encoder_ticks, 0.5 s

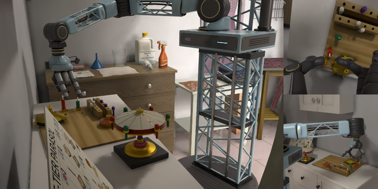R joints 66 86 75 87 -85 75 -69, 735 -325 909, 0 0 -100, 1 100 0, 32, tips 0 -29 158, 30 124 157, 0 26 160, -30 123 158. Torso joints 634. Base. Camera 1204 898 1283, -58 -76 -30, -79 61 -2
2799,3022,2899,3043,1085,2899,1258,32,0,-29,158,30,124,157,0,26,160,-30,123,158,634,0,0,2048

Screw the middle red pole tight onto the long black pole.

2797,3024,2892,3040,1079,2892,1256,31,0,-29,158,30,125,157,0,26,160,-30,125,157,634,0,0,2048
